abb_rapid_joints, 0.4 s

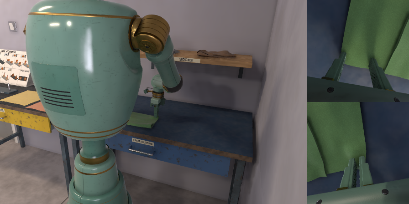R joints 45 7 -55 53 67 -91 -28, 496 -95 805, 0 7 -100, 100 1 0, 8. L joints 58 15 -89 55 88 -73 -25, 488 115 796, 0 -7 -100, -100 0 0, 47. Torso joints 436. Base. Camera -708 -538 1390, 87 33 -36, 36 -93 2
T_ROB_R: MoveAbsJ [44.8,7.2,-55.0,53.1,67.4,-90.5,-28.4], vmax, fine, tool0;
T_ROB_R: g_MoveTo 8.0;
T_ROB_L: MoveAbsJ [57.6,15.0,-88.5,55.4,88.0,-73.2,-25.1], vmax, fine, tool0;
T_ROB_L: g_MoveTo 47.3;
Set_torso [436.1];
Set_base [0.0,0.0,0.0];

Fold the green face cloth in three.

T_ROB_R: MoveAbsJ [44.9,7.1,-55.0,52.8,67.5,-90.5,-28.6], vmax, fine, tool0;
T_ROB_R: g_MoveTo 5.6;
T_ROB_L: MoveAbsJ [57.3,14.6,-88.5,54.6,88.0,-72.8,-25.6], vmax, fine, tool0;
T_ROB_L: g_MoveTo 35.5;
Set_base [0.1,0.0,0.0];
